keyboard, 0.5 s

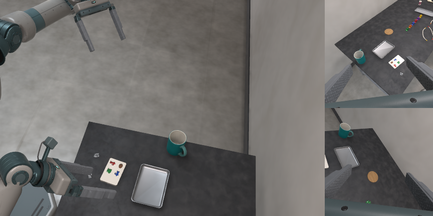R -55 1008 537, 76 60 25, 55 -40 -73, 128. L -84 970 1108, 46 66 -60, -78 -2 -63, 128. Camera 1445, 10 77 64, 99 -13 0

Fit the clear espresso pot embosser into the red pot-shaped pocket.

R> r44 L> d1 r44
